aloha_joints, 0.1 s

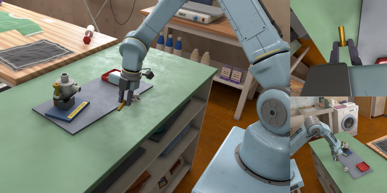R joints 27 45 31 114 -39 35 -76, 526 -12 70, -1 13 -99, 100 0 -1, 21. Torso joints 481. Base. Camera 72 658 586, 43 -74 -52, -84 -54 9
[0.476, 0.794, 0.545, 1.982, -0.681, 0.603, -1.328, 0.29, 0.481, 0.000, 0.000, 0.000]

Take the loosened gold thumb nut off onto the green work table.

[0.298, 0.733, 0.404, 1.984, -0.766, 0.645, -1.198, 0.00, 0.481, 0.000, 0.000, 0.000]
